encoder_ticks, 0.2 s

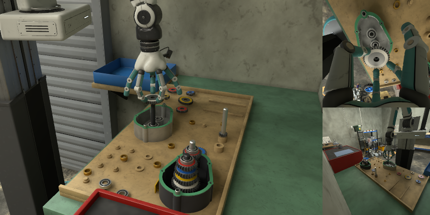R joints 18 34 128 -4 15 75, 442 -125 150, 4 -3 -100, 3 -100 3, 56, tips 0 -35 142, 89 -29 145, 21 30 145, -21 30 143, -89 -29 145. Torso joints 837. Base. Camera 527 -1002 527, -6 90 -43, 100 6 0
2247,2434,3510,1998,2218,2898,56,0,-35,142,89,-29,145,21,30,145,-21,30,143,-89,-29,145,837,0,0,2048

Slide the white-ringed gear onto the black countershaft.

2248,2445,3507,1995,2209,2901,42,0,-17,134,89,-29,145,5,13,134,-8,16,135,-89,-29,145,837,0,0,2048
